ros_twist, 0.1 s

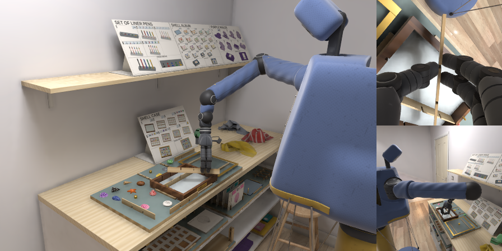R 575 -141 101, -22 32 -92, -53 76 38, 0, tips 0 -11 175, 15 11 177, -15 11 177. Base. Camera -80 1105 772, 50 -81 -30, -85 -53 3

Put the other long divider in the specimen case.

twist: {linear: {x: 0.055, y: 0.019, z: 0.004}, angular: {x: -0.31, y: -0.35, z: 1.21}}
gripper: {position: 0.000}
thumb: {thumb_x: 0.000, thumb_y: 0.000, thumb_z: 0.000}
index: {index_x: 0.000, index_y: 0.000, index_z: 0.000}
middle: {middle_x: 0.000, middle_y: 0.000, middle_z: 0.000}
cmd_vel: {linear: {x: 0.000, y: 0.000}, angular: {z: 0.00}}
